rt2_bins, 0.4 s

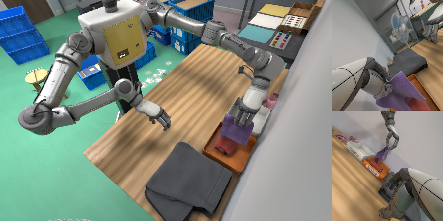R 562 -152 943, 20 7 -98, 92 33 21, 61, tips 12 12 134, 25 89 135, 7 89 135, -11 90 131. L 825 60 1016, 5 -17 -98, -29 94 -17, 1, tips 18 -45 133, 25 -63 135, 6 -62 135, -11 -58 131. Base. Camera 949 -405 1601, -50 38 -78, 67 74 -7

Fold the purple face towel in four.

0 128 128 128 128 128 128 105 128 128 128 128 128 128 128 128 128 128 128 128 127 128 128 128 128 128 255 128 128 128 128 128 128 128 128 128 128 128 128 135 148 121
